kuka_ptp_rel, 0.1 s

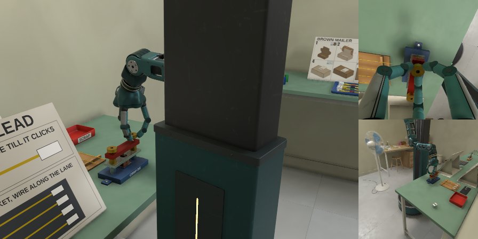R joints -98 12 83 -11 -59 -163, 38 423 107, 1 -5 -100, -11 -99 5, 23, tips 0 -21 152, 17 10 152, -17 10 152. Torso joints 828. Base. Camera -626 -337 514, 72 61 -34, 65 -76 1

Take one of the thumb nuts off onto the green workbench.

PTP_REL {A1 0.04, A2 0.14, A3 -0.24, A4 0.04, A5 0.07, A6 -0.04}
GRIP(8.7)
SET_index({index_x 1.8, index_y 0.3, index_z 0.5})
SET_middle({middle_x -0.8, middle_y 0.4, middle_z 1.2})
